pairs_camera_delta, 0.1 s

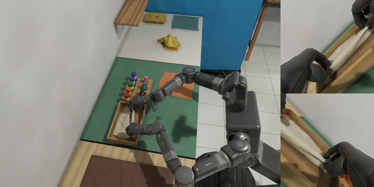R -53 110 1710, -40 59 71, -92 -27 -30, 0, tips 15 44 122, 25 53 124, 1 53 125, -11 43 56, -22 41 51. L -59 249 1561, -40 58 71, 84 54 3, 0, tips 17 -43 122, 23 -55 125, 6 -53 124, -10 -43 56, -22 -42 51. Base. Camera 1327, -1 -71 -71

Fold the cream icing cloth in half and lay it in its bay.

R: position x=-4 y=-3 z=-2 thumb thumb_x=+4 thumb_y=+24 thumb_z=-13 index index_x=-5 index_y=-13 index_z=-6 middle middle_x=+4 middle_y=-14 middle_z=-8 ring ring_x=+0 ring_y=+0 ring_z=+0 little little_x=+0 little_y=+0 little_z=+0 | L: position x=-4 y=-4 z=-3 thumb thumb_x=+2 thumb_y=-25 thumb_z=-13 index index_x=-3 index_y=+14 index_z=-6 middle middle_x=-1 middle_y=+11 middle_z=-6 ring ring_x=+0 ring_y=+0 ring_z=+0 little little_x=+0 little_y=+0 little_z=+0 | base forward=+0 left=+0 turn_left=+0.0
